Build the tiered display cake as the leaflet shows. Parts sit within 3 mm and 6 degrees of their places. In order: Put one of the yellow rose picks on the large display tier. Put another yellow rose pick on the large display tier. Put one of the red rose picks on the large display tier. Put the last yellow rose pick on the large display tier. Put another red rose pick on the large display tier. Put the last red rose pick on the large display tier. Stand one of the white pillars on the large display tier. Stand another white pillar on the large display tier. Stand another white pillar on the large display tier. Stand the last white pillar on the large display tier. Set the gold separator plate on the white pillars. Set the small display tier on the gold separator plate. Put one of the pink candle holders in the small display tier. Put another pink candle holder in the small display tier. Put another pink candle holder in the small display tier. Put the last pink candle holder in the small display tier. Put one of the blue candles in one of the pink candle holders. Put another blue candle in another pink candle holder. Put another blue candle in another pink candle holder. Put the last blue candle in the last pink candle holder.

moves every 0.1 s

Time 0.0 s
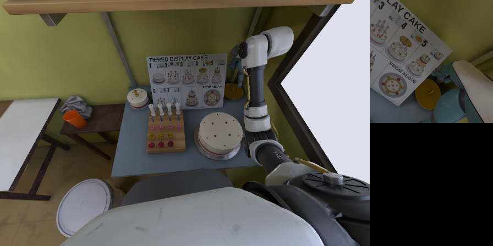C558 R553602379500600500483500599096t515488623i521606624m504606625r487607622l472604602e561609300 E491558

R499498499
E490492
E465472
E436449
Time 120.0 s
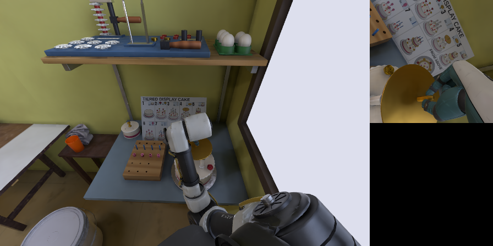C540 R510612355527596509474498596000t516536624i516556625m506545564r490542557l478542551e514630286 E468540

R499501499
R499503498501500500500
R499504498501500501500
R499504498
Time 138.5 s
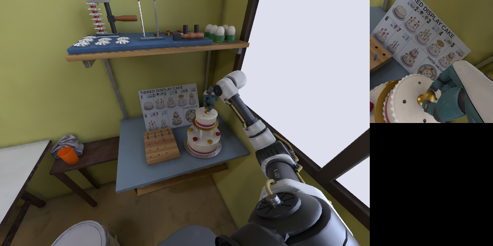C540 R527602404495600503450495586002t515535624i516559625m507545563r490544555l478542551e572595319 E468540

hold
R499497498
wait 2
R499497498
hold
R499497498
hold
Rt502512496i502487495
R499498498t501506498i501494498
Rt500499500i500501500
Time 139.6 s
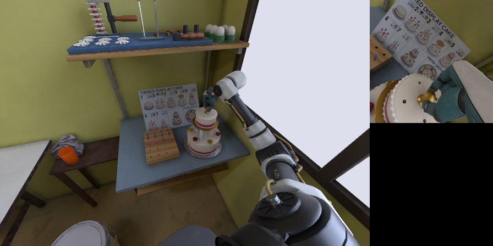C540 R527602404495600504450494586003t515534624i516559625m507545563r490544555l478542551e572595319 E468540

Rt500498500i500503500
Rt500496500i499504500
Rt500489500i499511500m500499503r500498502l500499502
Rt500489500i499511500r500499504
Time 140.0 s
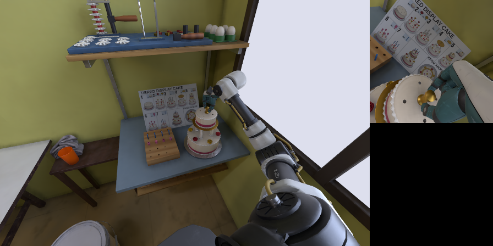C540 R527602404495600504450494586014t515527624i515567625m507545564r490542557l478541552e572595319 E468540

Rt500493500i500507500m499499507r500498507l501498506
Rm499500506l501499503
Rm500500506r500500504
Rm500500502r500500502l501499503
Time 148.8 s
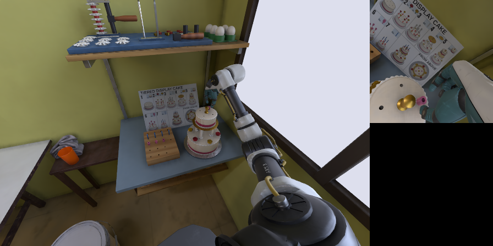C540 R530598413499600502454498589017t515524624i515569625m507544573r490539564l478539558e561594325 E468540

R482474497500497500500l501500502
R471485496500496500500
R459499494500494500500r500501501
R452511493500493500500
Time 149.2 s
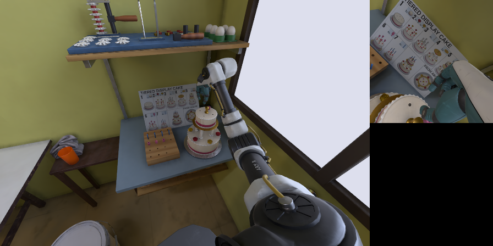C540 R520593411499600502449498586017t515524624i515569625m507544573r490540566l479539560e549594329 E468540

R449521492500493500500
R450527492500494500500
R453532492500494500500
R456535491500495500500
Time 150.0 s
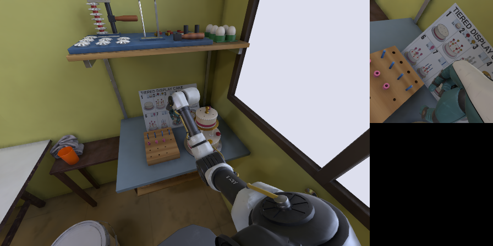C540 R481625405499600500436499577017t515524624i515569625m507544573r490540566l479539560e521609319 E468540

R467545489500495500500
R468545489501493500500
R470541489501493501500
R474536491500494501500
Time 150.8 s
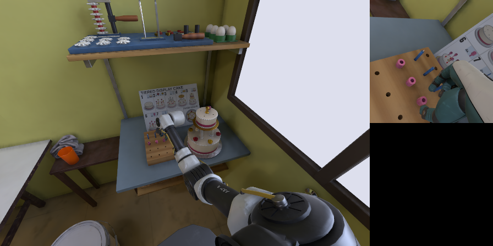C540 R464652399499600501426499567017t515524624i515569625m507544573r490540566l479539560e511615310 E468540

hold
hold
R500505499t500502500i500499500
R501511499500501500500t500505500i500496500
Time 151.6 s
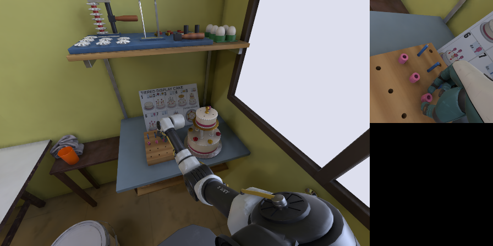C540 R464657399499600501427499568007t515531624i516564625m507544574r490540566l479539560e511615310 E468540

Rt499504500i500496500
Rt500504500i500496500
Rt500504500i500496500
Rt500502499i500499499
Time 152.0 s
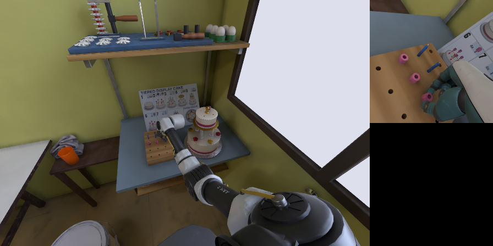C540 R464657400499600501427499568003t515534625i515561626m507544574r490540566l479539560e511615310 E468540

Rt501506498i501495498m500500499r500500499l500500499
R500497498t501510496i501491497m500500497r500500497l500500497
R500490498t501511496i502490497
R500482499t501510497m500500497r500500497l501500497
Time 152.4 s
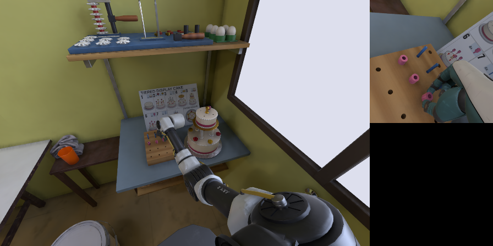C540 R464655399499600501427498568001t515536624i516561625m507544571r490540563l479539557e511615309 E468540

R501471499m500500497r500500497l501501497
R504463498i501490497m500500497r500500497
R509456497500502500500m500500497r500500497l500500498
R516453497500504500500m500500497r500500497l500500498
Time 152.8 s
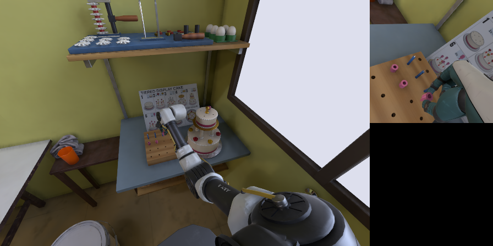C540 R467640399498600501428498569002t515535624i516560625m507544567r491540560l479540554e512614311 E468540

R523453496500505500500
R528455494500506500500m500500497r500501498l500501498
R532457493500507500500
R534460493499508500500
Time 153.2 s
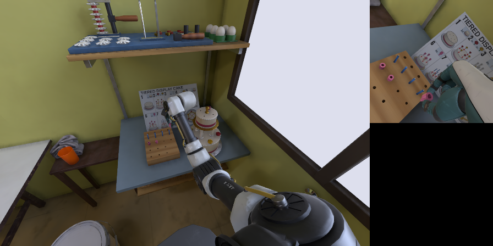C540 R479621397498600502435497576002t515535624i516560625m507544564r491541557l479541552e519614314 E468540

R535461492499508500500m500501498r499501499l500501499
R536463491500508499500
R538464491500509499500
R539466491499510500500r500502499
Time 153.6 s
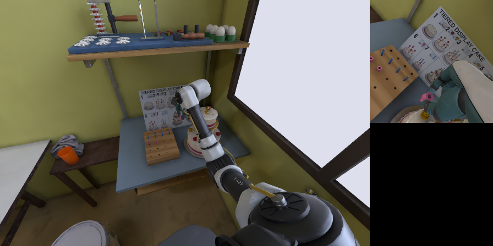C540 R495607394499600502445498584002t515535624i516560625m507545562r490541557l478542551e531611318 E468540

R542468493499510500500
R543471495500511500500
R545474498500513500500
R546478501500514500500
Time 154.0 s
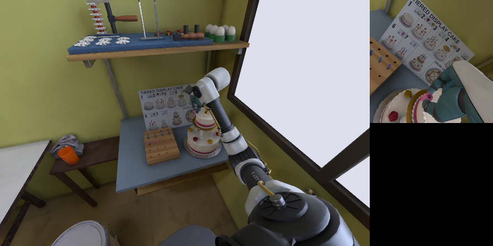C540 R513596393499600502461498592002t515535624i516560625m507545562r490543556l478542551e551605322 E468540

R547485507500516500500
R546491511500516500500
R539500513500514500500
R530506512500512500500
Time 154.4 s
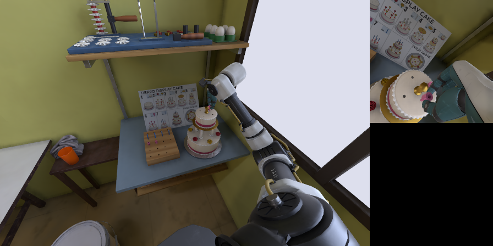C540 R530593397499600502479498598002t515535624i516560625m507545562r490543556l478542551e570595320 E468540

R518511508500508499500
R508511504500504499500
R502507501
hold
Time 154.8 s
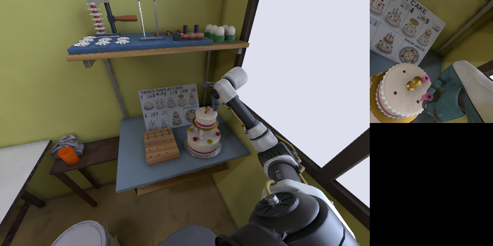C540 R535598400499600501487499599002t515535624i516560625m507545562r490543556l478542551e574595318 E468540

hold
hold
R499499498501500500500
R499501497502500500500
R498503497503500501500
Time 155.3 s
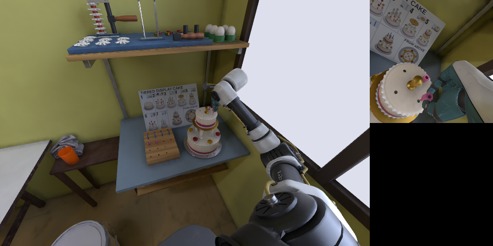C540 R535599400499600503487497599002t515535624i516560625m507545562r490543556l478542551e575595317 E468540

R498504497
R499504498
R499504499
R499504500
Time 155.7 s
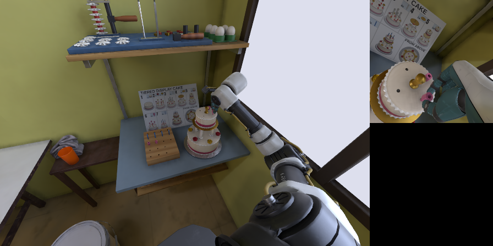C540 R535601399499600505487495599002t515535624i516560625m507545562r490543556l478542551e578594315 E468540

R499504500
R499505499
R499505499
R499503499
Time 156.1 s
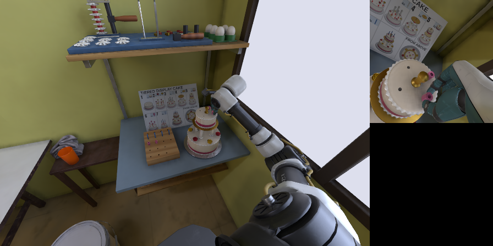C540 R535604400499600504487495599002t515535624i516560625m507545562r490543556l478542551e579595314 E468540

R499502499
R498501499
hold
hold
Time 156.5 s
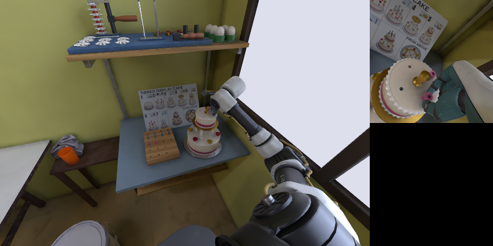C540 R535605399499600504487495599002t515535624i516560625m507545562r490543556l478542551e578596314 E468540

hold
hold
hold
R499498500
hold
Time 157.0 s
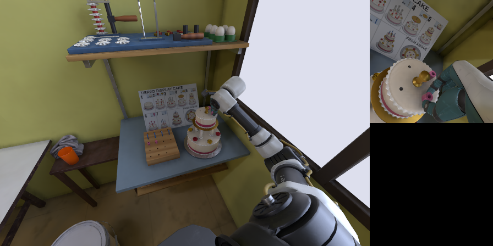C540 R535605400499600504487495599002t515535624i516560625m507545562r490543556l478542551e578596314 E468540

hold
hold
Rt501505498i501495498
Rt500501500i500499500
Rt500498500i500502500
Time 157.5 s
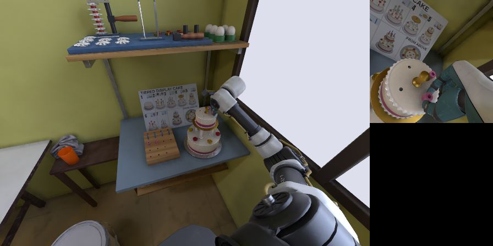C540 R535605400499600504487495599003t515535624i516561625m507545562r490543556l478542551e578596314 E468540

Rt500496500i500504500
Rt500491500i500507500m500500502r500499502l500499501
Ri499507500m500499505r500498504
Ri499504500m499499506r500497505l500498505
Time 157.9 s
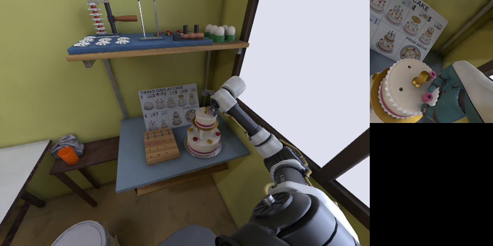C540 R535605400499600504487495599014t515527624i515568625m507545565r490542558l478541552e578596314 E468540

Rm499500506r500499506
R499493499m500500506
R499483499m500500505r500501503l501500502
R496472499m500499503r500500502
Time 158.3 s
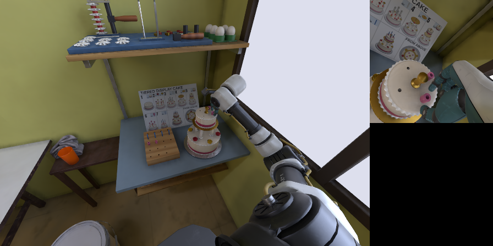C540 R535602400499600505487495599016t515525624i515569625m506544572r490541564l478539556e577595315 E468540

R490465499500499500500m500500502r500500502l500500502
R479470498500497500500l500500502
R465487498499494499500
R453508498499492499500
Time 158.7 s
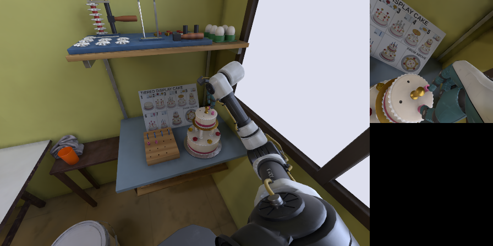C540 R527592399499600504483496598016t515525624i515569625m507544574r490541566l478539559e562598322 E468540

R445525497500491499500
R443536496500490500500l500500501
R443541496500490500500
R446543497500490500500r500499500
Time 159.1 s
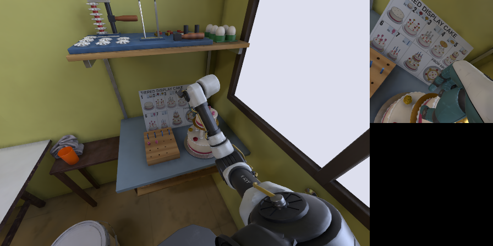C540 R504606398498600503469497595016t515525624i515569625m507544574r490541566l478539560e536611319 E468540

R446543497500489499500
R446543497500488499500
R446543497500486500500
R447544496500484500500
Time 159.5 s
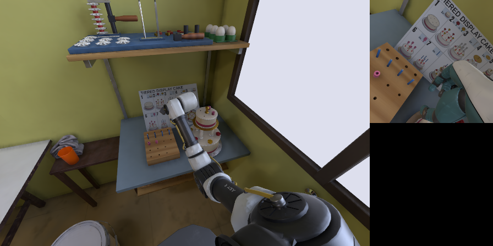C540 R481625398499600502452498588016t515525624i515569625m507544574r490540566l478539560e518616311 E468540

R448544496500483500500
R449543496500483500500
R453540496500484500500
R462534496501487500500
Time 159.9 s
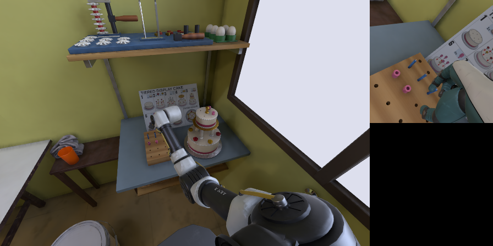C540 R460644396500600501432499574016t515525624i515569625m507544574r490540566l478539560e506615308 E468540

R475525498501492501500
R487516498500495501500
R495506499
hold
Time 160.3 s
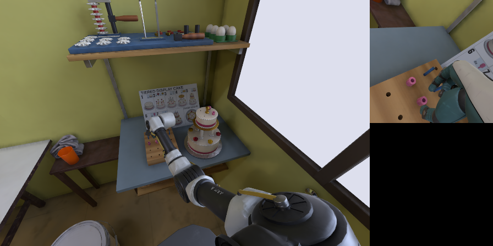C540 R453652396499600501426499567016t515525624i515569625m507544574r490540566l478539560e503613308 E468540

hold
hold
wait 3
R501498499
hold
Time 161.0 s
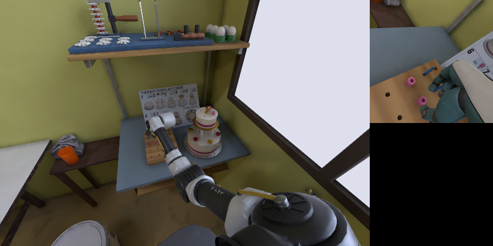C540 R453652396499600501426498567016t515525624i515569625m507544574r490540566l478539560e503613308 E468540

hold
hold
R500505498t500504500i500496500
R500512497
R500512497t500504500i500496500
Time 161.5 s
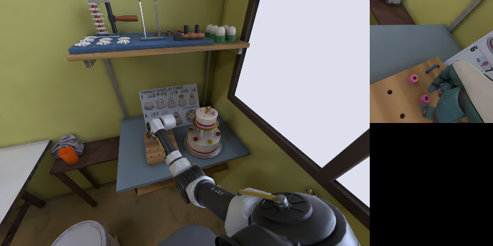C540 R453656396499600501426499567011t515528624i515566625m507544574r490540566l478539560e503614307 E468540

R500507498501500500500t500504500i500496500
Ri500496500
Rt500503500i500496500
R499498499t500504500i500496500
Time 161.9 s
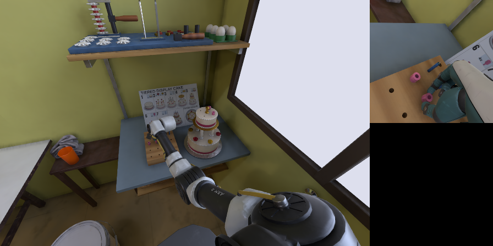C540 R453657396499600502426498567006t515532624i515562625m507544574r490540566l478539560e503614307 E468540

Ri500496500
Rt500504500i501495500
Rt500503499i500497499
Rt501507497i501493497m500500498r500501498l501500498
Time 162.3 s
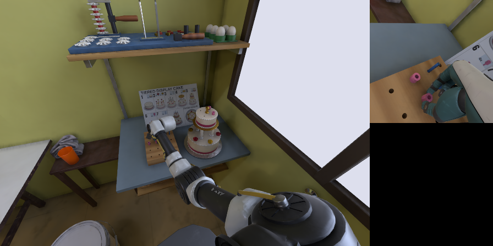C540 R453657396499600502426498567003t515533624i516560626m507544574r490540566l478539560e503614307 E468540

R500497498t502511496i502490496m500500497r500500497
R500489498t501510497m500500497r500500497l501500497
R501478499t501510497m500500497r500500497
R505468500m500500497r500500497l501500497
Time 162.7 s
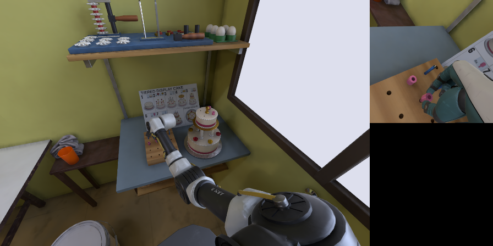C540 R454652396499600502426498567002t515534624i516559625m507544570r490540562l479539556e503614307 E468540

R513462502500501500500m500500497r500500497
R525455506500502500500
R537452509500503500500m500500497r500501497l500500498
R543453510500505500500
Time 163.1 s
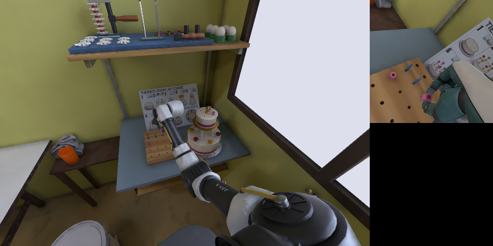C540 R464636399499600502428498569002t515534624i516559625m507544567r491540559l479539554e509613311 E468540

R545455510499506500500
R546454510499507500500t502510497m500500497r499501498l500501498
R547455510500509500500
R547457510500511499500
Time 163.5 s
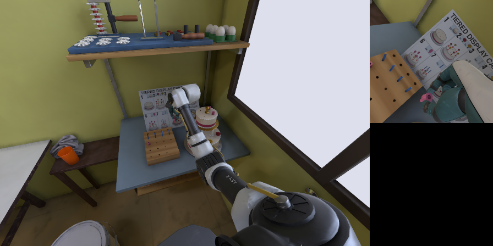C540 R485615404499600502438498578002t515534624i516559625m507544564r490541556l479540552e521609319 E468540

R548457510500513499500
R551459509500516500500m500501499r500502499l500501499
R552464508500517500500
R549472505500516500500
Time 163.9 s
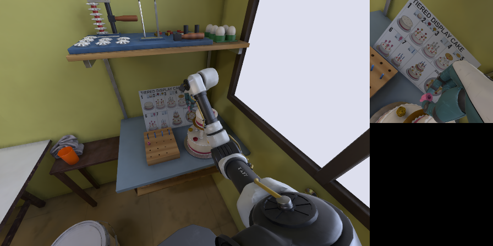C540 R507600408499600502457498590003t515534624i516559625m507545563r490543556l478541551e535602326 E468540

R545480502500514500500
R532492499500511500500
R520501498500507499500
R508502499500503499500
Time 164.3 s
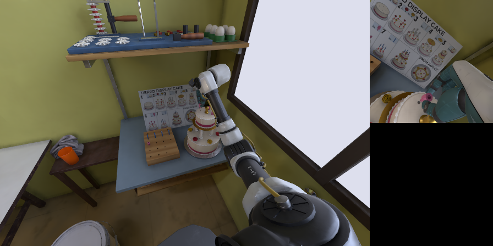C540 R519598409500600502470498595003t515534624i516559625m507545563r490543556l478541551e546600326 E468540

R502500499
hold
hold
R500499498
R500502498501500500500
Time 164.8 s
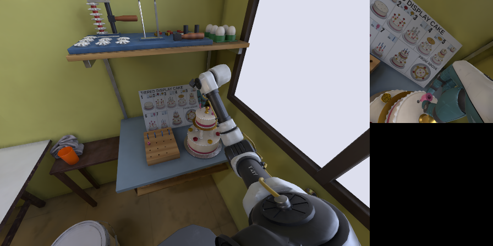C540 R519598409500600502470498595003t515534624i516559625m507545563r490543555l478541551e547600326 E468540

R499503498502500500500
R499504498
R500504498
R500504498
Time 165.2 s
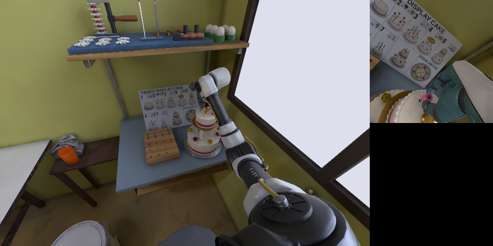C540 R519601409500600503470497595003t515534624i516559625m507545563r490543555l478541551e548602325 E468540

R499504498
R499504498
R499504498
R499504498
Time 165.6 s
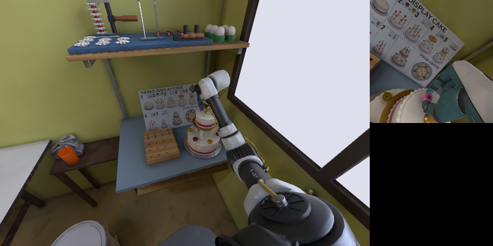C540 R519603408500600503470497595003t515534624i516559625m507545563r490543555l478541551e549603323 E468540

R499503499
R499502499
R499501498
R500500498
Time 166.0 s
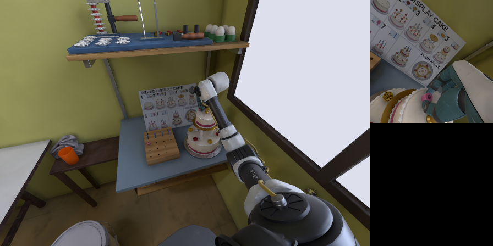C540 R519605409500600503470497595003t515534624i516559625m507545563r490543556l478541551e549604323 E468540

hold
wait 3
Rt502508498i501492498
Rt501503499i500497499
Rt500499500i500501500
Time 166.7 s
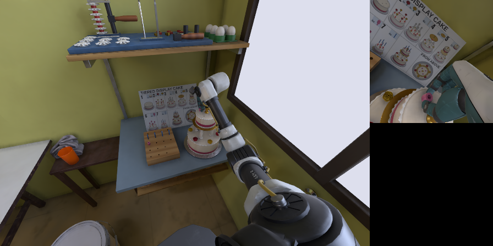C540 R519605409500600503470497595003t516534624i516560625m507545563r490543555l478541551e549604323 E468540

Rt500497500i500503500
Rt500496500i500504500
Rt500493500i500507500m500499504r500498504l500500502
Ri499506500m500499506l500499503
